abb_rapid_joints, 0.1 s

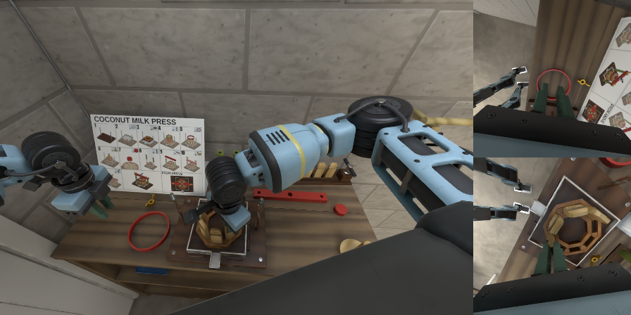R joints 104 24 -104 116 80 -78 -21, 363 -63 129, 0 -1 -100, 91 42 0, 7. L joints 119 45 -116 103 -86 73 -56, 479 252 171, -1 2 -100, 94 -35 -2, 18. Torso joints 474. Base. Head -16 45. Camera 145 -22 617, 68 -19 -71, -27 -96 0
T_ROB_R: MoveAbsJ [104.2,24.1,-104.5,116.4,80.1,-77.7,-21.1], vmax, fine, tool0;
T_ROB_R: g_MoveTo 6.7;
T_ROB_L: MoveAbsJ [119.2,45.4,-115.6,102.8,-85.7,72.8,-55.5], vmax, fine, tool0;
T_ROB_L: g_MoveTo 17.6;
Set_torso [474.4];
Set_base [0.0,0.0,0.0];
Set_head [-15.9,45.0];

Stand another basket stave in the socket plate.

T_ROB_R: MoveAbsJ [103.7,24.0,-104.8,116.2,79.4,-77.4,-21.1], vmax, fine, tool0;
T_ROB_R: g_MoveTo 0.0;
